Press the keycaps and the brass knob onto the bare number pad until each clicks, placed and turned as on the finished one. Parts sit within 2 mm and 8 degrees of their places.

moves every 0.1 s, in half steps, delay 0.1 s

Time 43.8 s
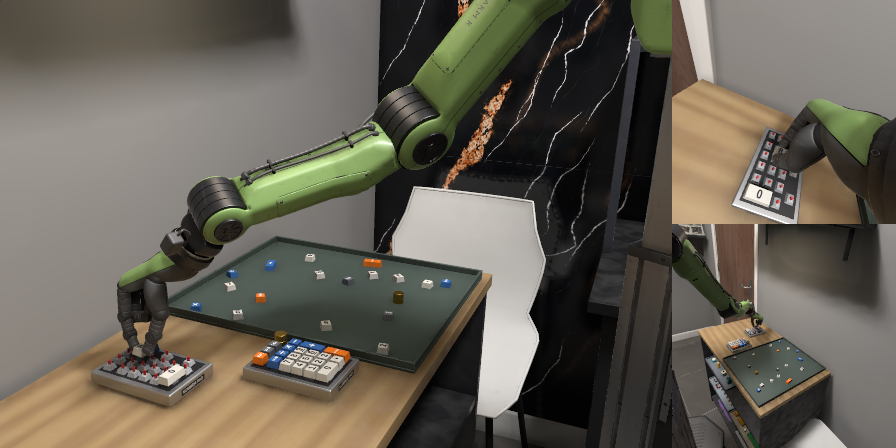C518 R435608461492598481413502549004t517533625i516559626m506544567r490541559e527537483

hold
hold
hold
R500500500502494501500
R502502501505488504500
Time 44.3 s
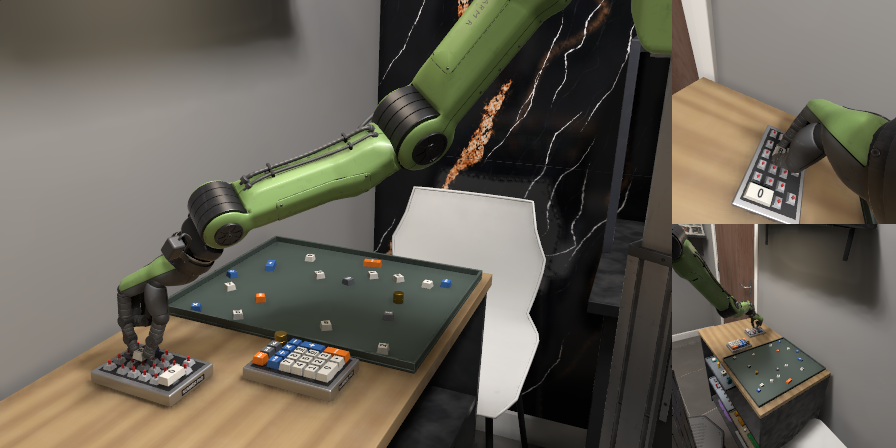C518 R435609461492598481413502549004t517533625i516559626m506544567r490541559e527537482

R502504501t499506498
R500506500
hold
hold
R498498499500500500500
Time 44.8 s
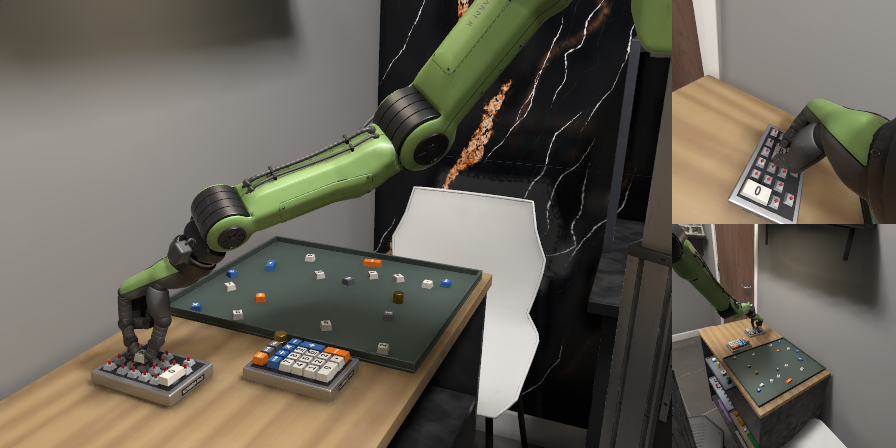C518 R435610461492598482410500544003t515533624i516559626m506544567r490541559e527537482

hold
Rt501504499i500496499
Rt500501500i500499500
Rt500499500i500501500
Rt500498500i500502500
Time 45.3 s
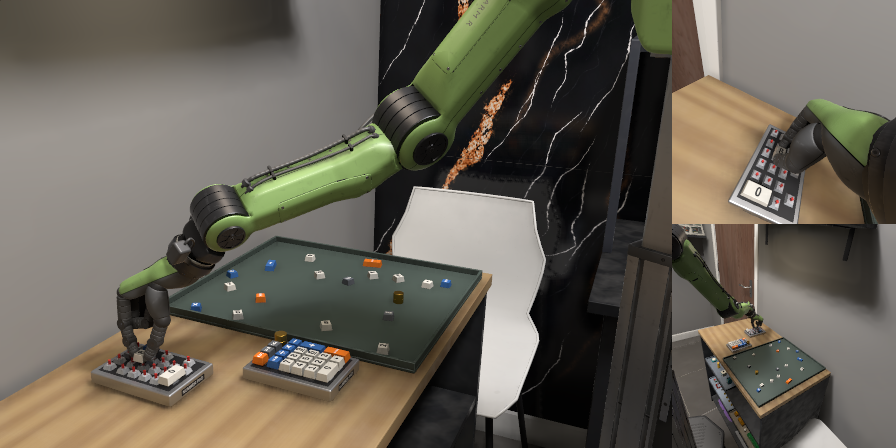C518 R435610461492598482410500544004t516533624i516560626m506544567r490541559e527537482

Rt500497500i500503500
Rt500497500i500503500
Rt500498500i500503500m500500502r500500502
Ri499502500r500499504
Rm500500502r500499505
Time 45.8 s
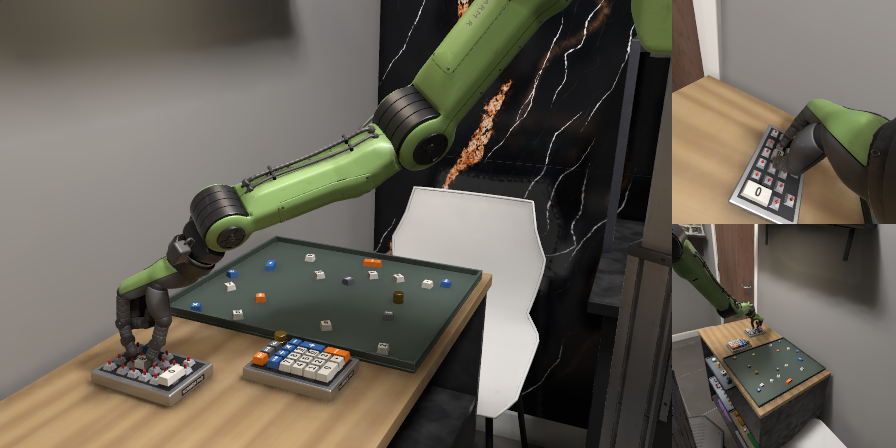C518 R435610461492598482410500544009t515529624i516563626m506544567r490541559e527537482

Rm500500502r500499505
Rm500500502
Rm500500502r500500502
Rm500500502
R500496500m500500502
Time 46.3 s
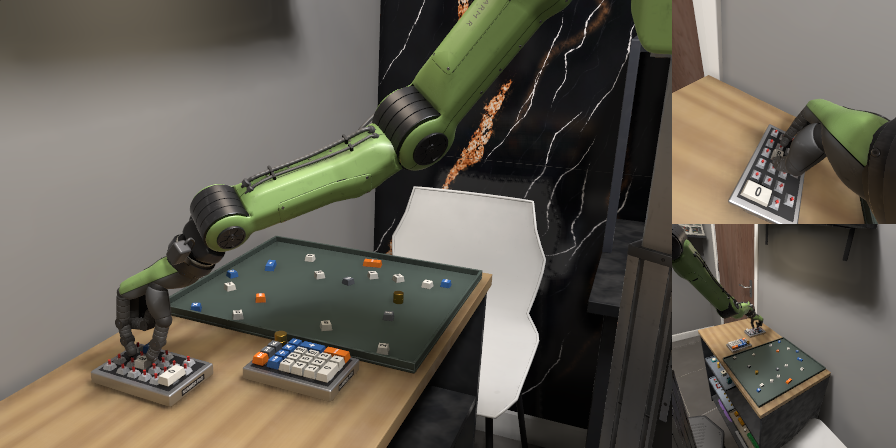C518 R435610461492598482410500544010t515529624i515565626m507544570r490540565e527537482

R500492500m500500502
Rm500500502
Rm500500502
hold
hold
R509498495502506491500
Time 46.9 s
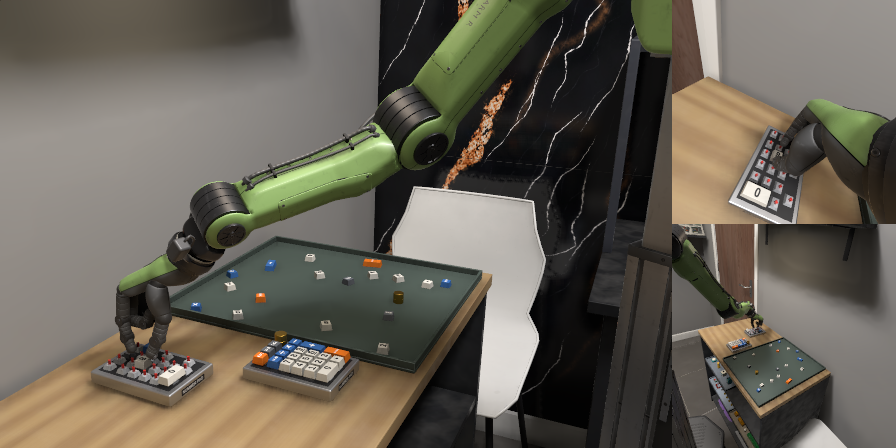C518 R435609461491598482410500544010t515529624i515565626m507543574r490540566e527537483

R515496491505512484500
R515496487506512479500
R516498490505512481500
R511500493503508487500
R504500498
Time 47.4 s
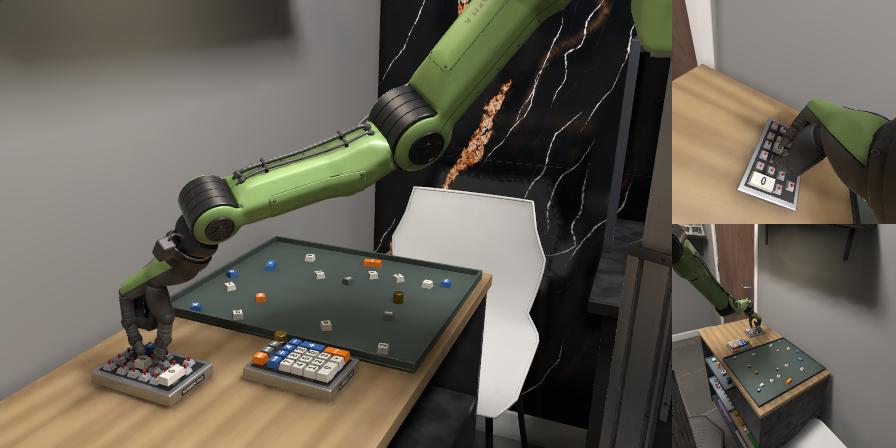C518 R438608459503599486415510552010t515529624i515565626m507543574r490540566e525536478

hold
hold
hold
R500506500e502508501
R500516500e502516501
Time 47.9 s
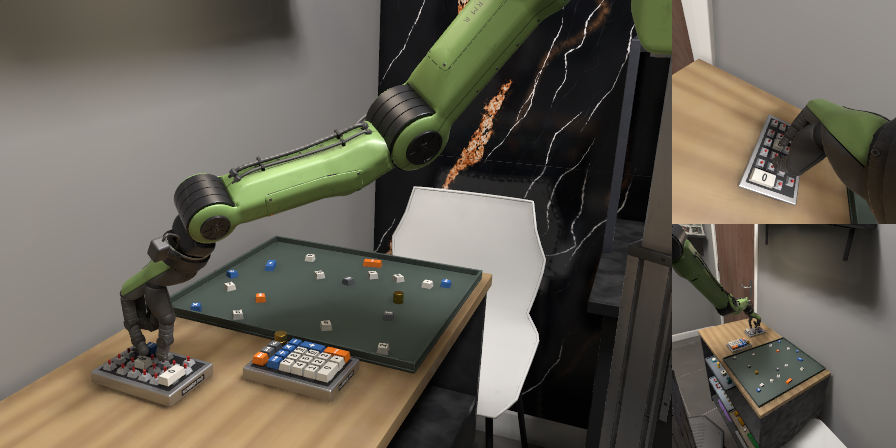C518 R439608459505599486416511553010t515529624i515565626m507543574r490540566e525536477

R500518500e502518501
hold
Ri500502500
hold
R504512498
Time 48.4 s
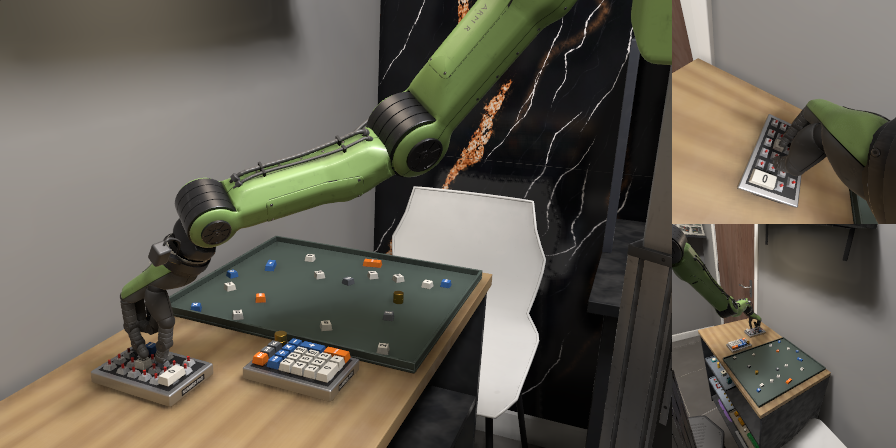C518 R439610459504599486416511553009t515529624i515563625m507543574r490540566e525538478

Ri500503501
R504510498t500498500i500505501
R502502497
R502494497501500498500i499506501
R501486498
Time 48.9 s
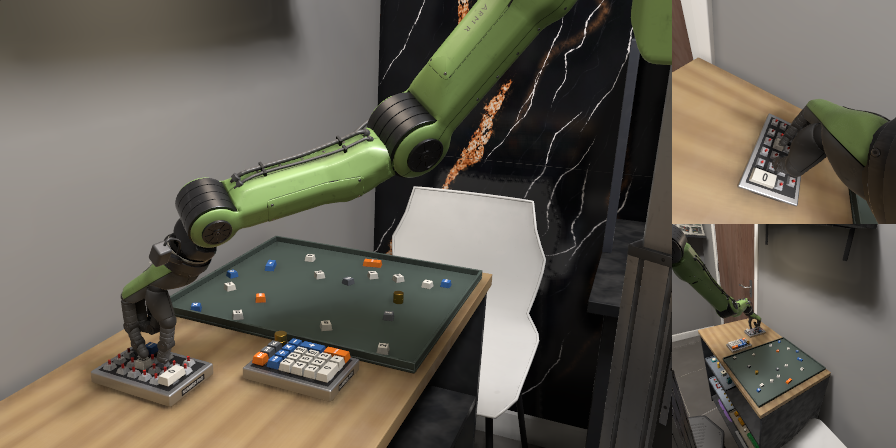C518 R439609459504599487416511553012t515528624i516566625m507544574r490540566e525538478

R503478502502504501500i500501500
R518468516500512503500i500498500
R535464533500522503500
R558468546500530503500
R576478552500536503500
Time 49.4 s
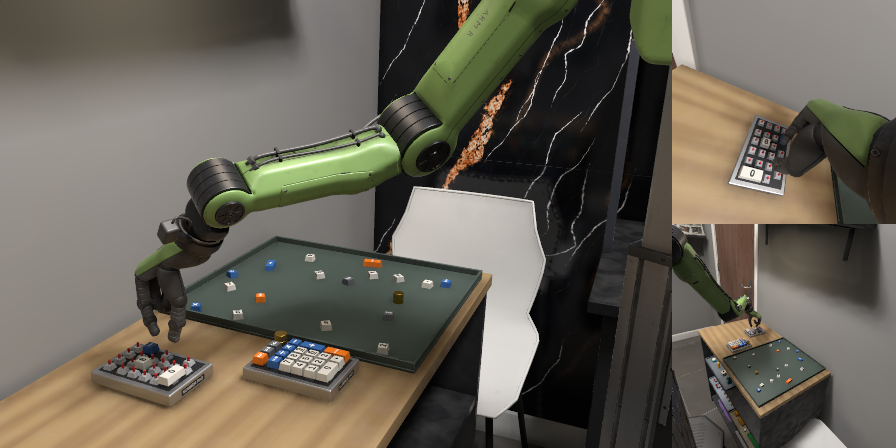C518 R444602464501599487422509562013t515527624i515567626m507543574r490540566e529540485

R589494555500536503500
R594506556500534503500
R596514555502534501500
R596514555502536501500
R596512553500538503500
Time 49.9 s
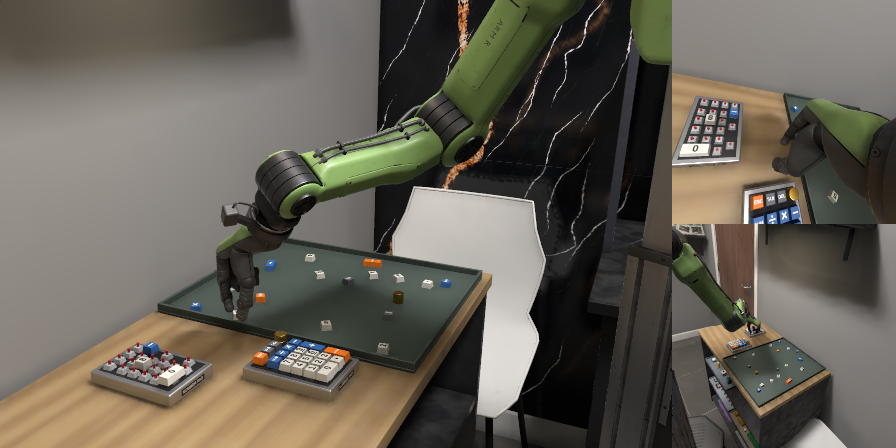C518 R467602479494599489446506584013t515527624i515567626m507543574r490540566e543540504

R594508551502538504500
R596504550503536502500
R599502549506536502500
R599504549506534502500
R597508548506532502500
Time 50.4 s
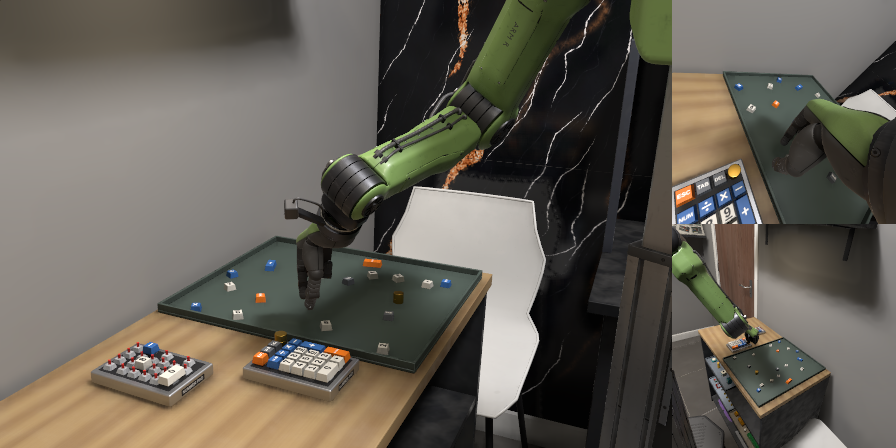C518 R493603493487599494477503597013t515527624i515567626m507543574r490540566e557537517

R597512548503532502500
R596518550503534502500
R588524546503536502500
R577528538503536502500
R559528526502530504500
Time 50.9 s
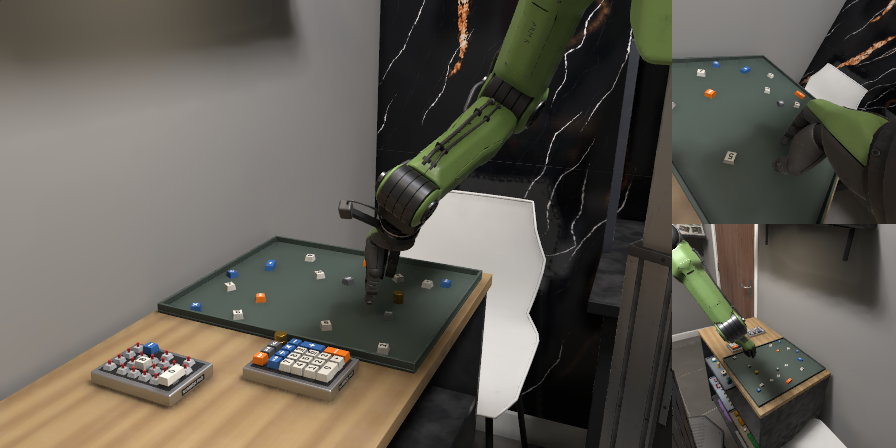C518 R517607506483599502507499600013t515527624i515567626m507543574r490540566e571532525

R536524516500520503500
R518518506500510500500
R504514501
hold
hold
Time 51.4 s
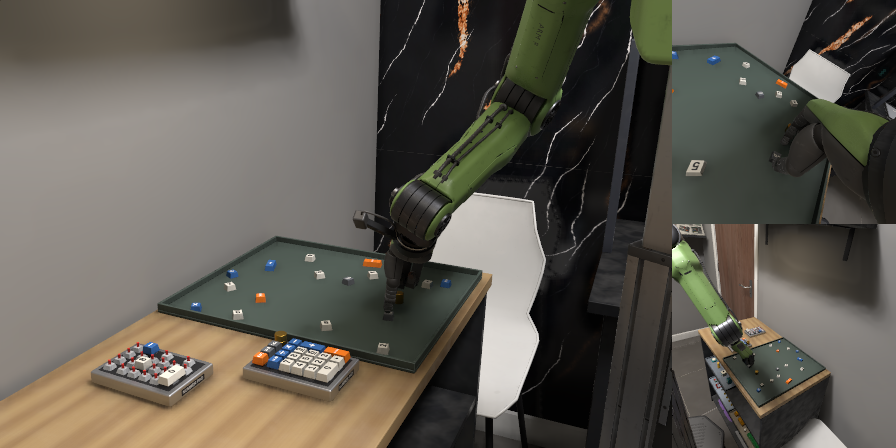C518 R524612509482598505520499598013t515527624i515567626m507543574r490540566e576532524

R501500498500500500500
hold
R500500500
hold
R500504500
R500510500498500499500
R498516499
R497518500498500499500
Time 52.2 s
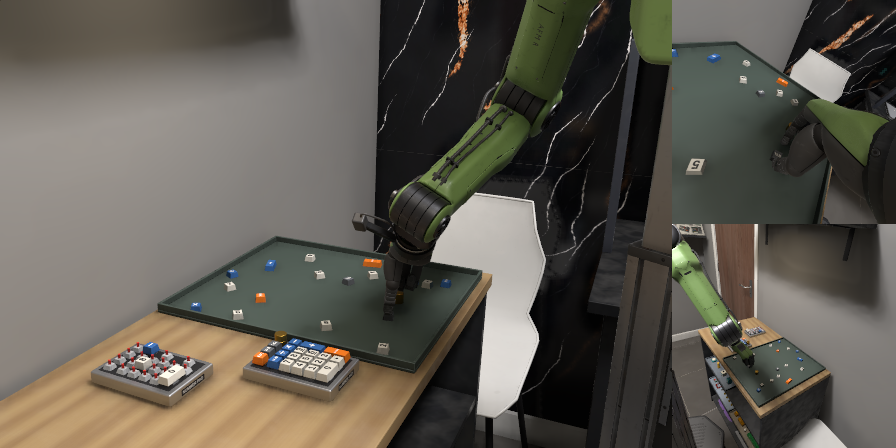C518 R524613509483598504520499598013t515527624i515567626m507543574r490540566e577533524

R500516500
R502510501498500499500
R500506500
hold
hold
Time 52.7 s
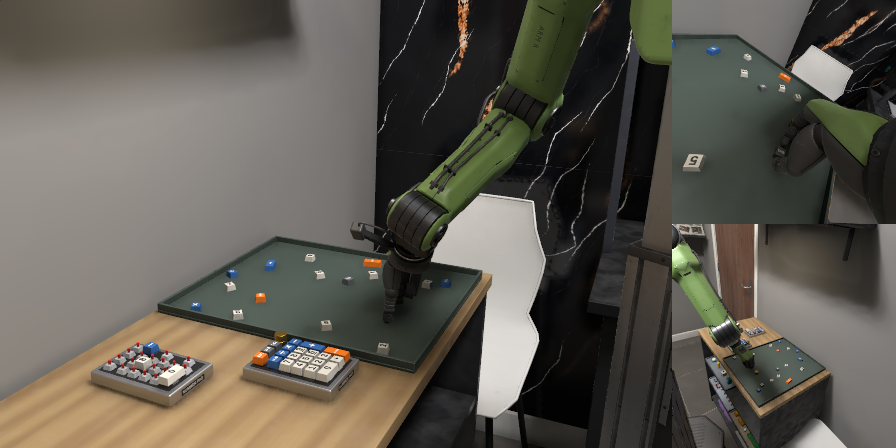C518 R524617509484599503520500598013t515527624i515567626m507543574r490540566e577534522

Rt500501500i500497499
Rt500505500i501493499
hold
Rt500505500
Rt500504500i500496500
Rt500504500
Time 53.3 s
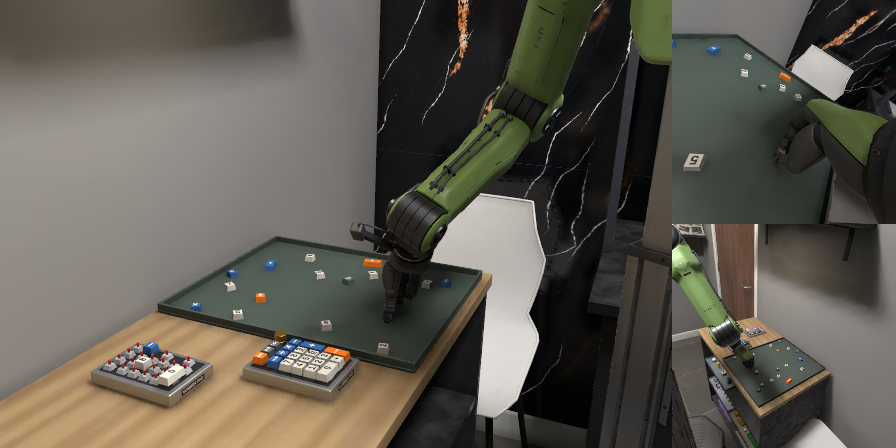C518 R524617509484599503520501598006t515532624i516561625m507543574r490540566e577534522

Rt500502499i500499499
Rt500505498i500496498m500500498r500500498
Rm500500497r500500497
Rt500506499i501494499
Rm500500497r500500497
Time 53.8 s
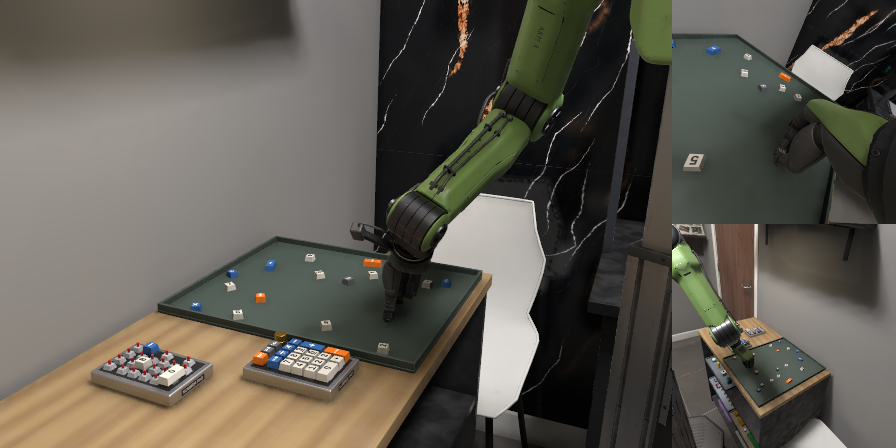C518 R524617509484599503520500598004t515533624i516560625m507544572r490540564e577534522

Rm500500497r500500497
Rm500500497
hold
Rm500500497r500501499
hold
hold
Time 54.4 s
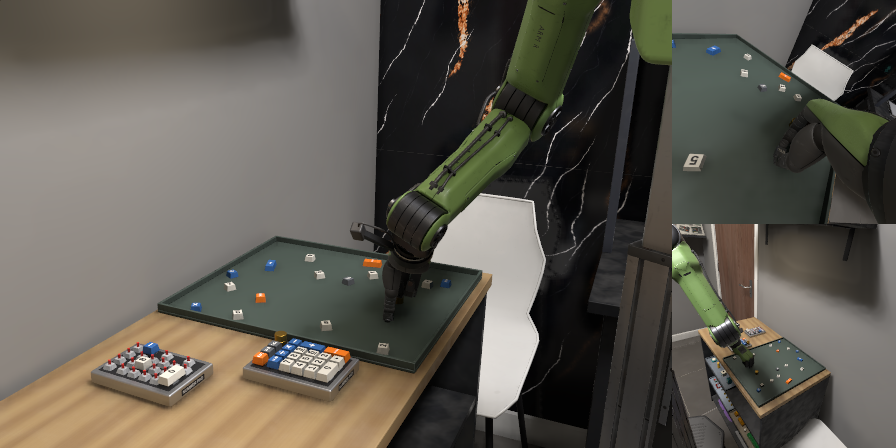C518 R524617509484599503520500598003t515534625i516560625m507544568r490540560e577534522

R500498500
R500488500e500490500
R500474500e500474500
R500466500e500466500
R500472500e500470500
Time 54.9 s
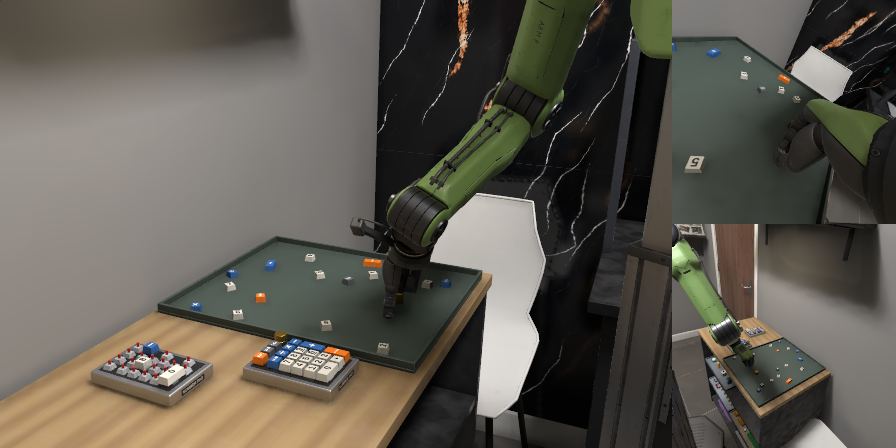C518 R524614509484599503520500598004t515533625i516559625m507544566r490541560e577532522

R500484500
hold
hold
hold
hold
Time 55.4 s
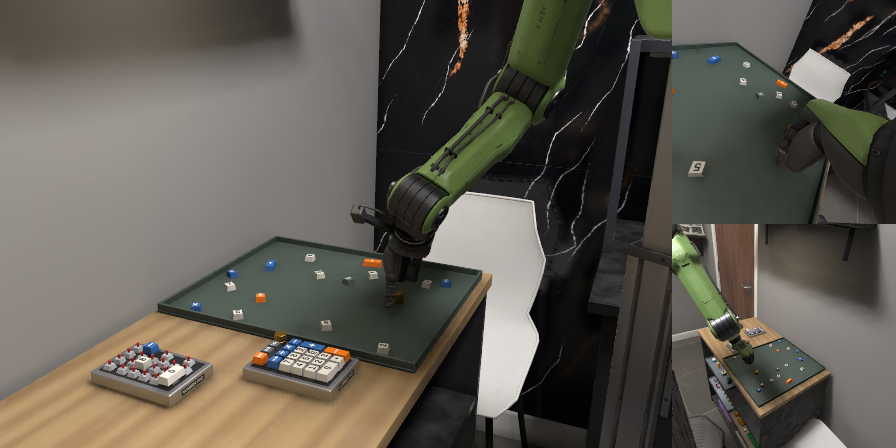C518 R524610509484599503520500598004t515533625i516559625m507544566r490541560e577528522

R481492495500492500500
R457482487498482499500
R429476477498472499500
R411476471498466499500
R398484468498464499500
